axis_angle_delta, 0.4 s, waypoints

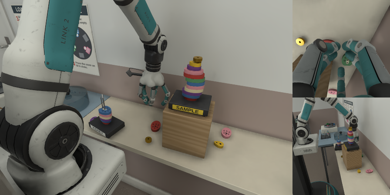R 520 -2 108, -3 9 -100, 78 -62 -8, 44, tips 0 -16 147, 16 -5 147, 10 14 147, -34 46 146, -16 -5 147. Camera -78 -296 523, 76 40 -51, 45 -89 -3

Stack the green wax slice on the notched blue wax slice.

position: 2.7 -3.4 -4.8; rotation: 0.12 0.00 0.99 8.3; gripper: 4.4; thumb: 0.0 0.0 0.0; index: 0.0 0.0 0.0; middle: 0.0 0.0 0.0; ring: 0.0 0.0 0.0; little: 0.0 0.0 0.0
